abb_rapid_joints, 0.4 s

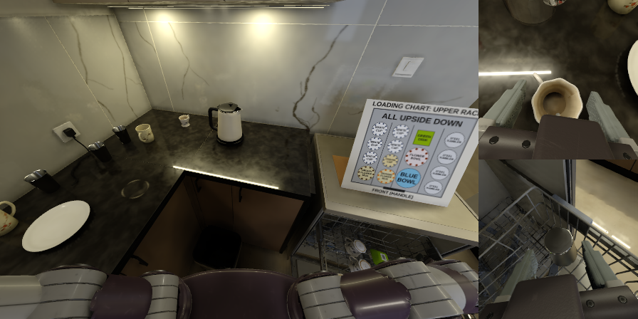R joints 84 68 29 43 -86 -22 63, 212 -815 676, 44 -57 -69, -80 -60 -1, 68. L joints 101 31 4 101 -113 -25 85, 49 720 910, 30 56 -77, 89 -46 1, 92. Torso joints 586. Base. Head 0 43. Camera 22 0 1467, 73 0 -68, 0 -100 0
T_ROB_R: MoveAbsJ [83.8,67.7,29.3,42.8,-85.9,-22.0,63.5], vmax, fine, tool0;
T_ROB_R: g_MoveTo 68.4;
T_ROB_L: MoveAbsJ [100.6,30.8,4.2,101.5,-113.0,-25.4,84.6], vmax, fine, tool0;
T_ROB_L: g_MoveTo 92.2;
Set_torso [585.5];
Set_base [0.0,0.0,0.0];
Set_head [0.0,43.0];

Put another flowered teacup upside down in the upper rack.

T_ROB_R: MoveAbsJ [84.0,65.5,30.4,44.4,-85.7,-22.2,63.0], vmax, fine, tool0;
T_ROB_L: MoveAbsJ [100.3,31.4,4.4,101.0,-112.7,-24.8,84.2], vmax, fine, tool0;
T_ROB_L: g_MoveTo 58.1;
Set_base [0.0,0.1,0.0];
